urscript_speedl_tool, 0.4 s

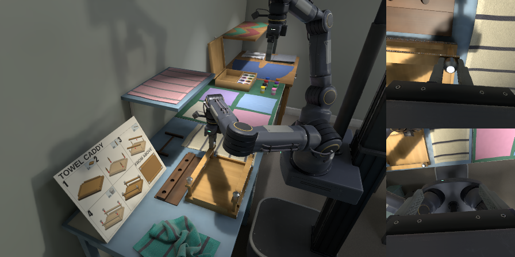R 325 277 1006, 0 100 0, 42 0 91, 110. L 93 683 924, 1 100 0, 41 0 91, 24. Base. Camera 794, 0 54 84, 100 0 0

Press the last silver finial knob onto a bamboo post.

speedl(in_tool([-0.001, 0.000, 0.000, 0.00, 0.00, 0.00]), a=5) # right
rq_move(0) # right
speedl(in_tool([-0.001, -0.001, -0.004, 0.00, 0.00, 0.00]), a=5) # left
rq_move(255) # left
set_base([0.000, 0.000, 0.000])
